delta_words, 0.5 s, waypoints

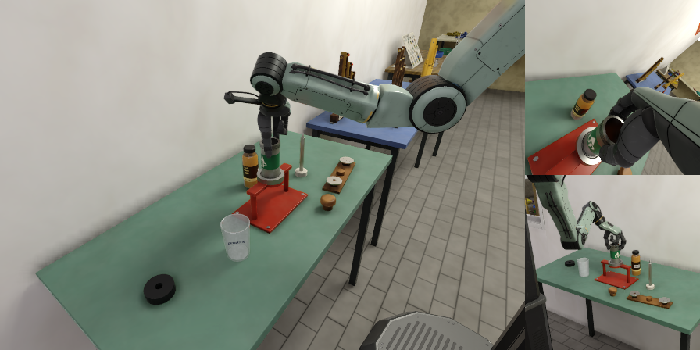R 10 364 764, -1 100 0, 18 0 98, 49, tips 18 21 149, 31 89 150, 8 89 150, -14 51 68. Camera 1401, -2 52 86, 100 3 0

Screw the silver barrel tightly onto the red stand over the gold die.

R up 1 away 1 cw 17 tipright 1 close 15t503512498i499493499m500495499r500499500
